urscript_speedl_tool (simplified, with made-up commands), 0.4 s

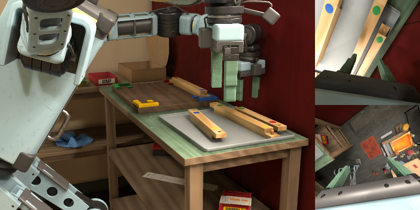R 121 170 775, 0 100 0, 6 0 -100, 110. L 303 334 1393, -1 100 0, 84 1 55, 62. Base. Camera 428, 0 25 97, 100 2 0

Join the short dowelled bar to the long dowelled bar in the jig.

right: speedl(in_tool([0.000, 0.000, 0.000, 0.00, 0.00, 0.00]), a=5)
right: rq_move(0)
left: speedl(in_tool([-0.078, 0.019, 0.039, 0.01, -0.01, 0.48]), a=5)
left: rq_move(111)
set_base([0.000, 0.000, 0.000])
